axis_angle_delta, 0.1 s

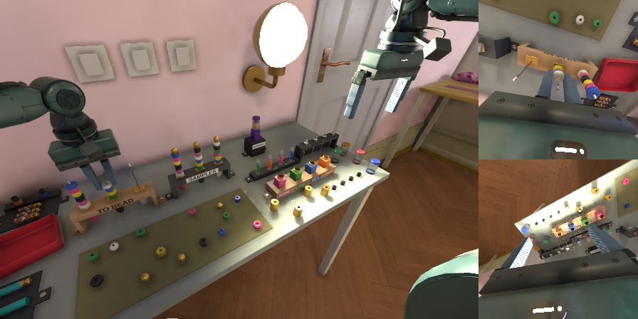R 439 -445 1031, 0 0 -100, 0 100 0, 110. L 548 177 881, 1 -1 -100, -26 97 -1, 21. Base. Camera 113 -26 1209, 77 -24 -59, -30 -96 0

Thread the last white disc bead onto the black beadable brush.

left position: 0.0 0.0 0.0; rotation: -0.47 -0.85 -0.22 0.1; gripper: 3.1
base: 0.0 0.0 0.0
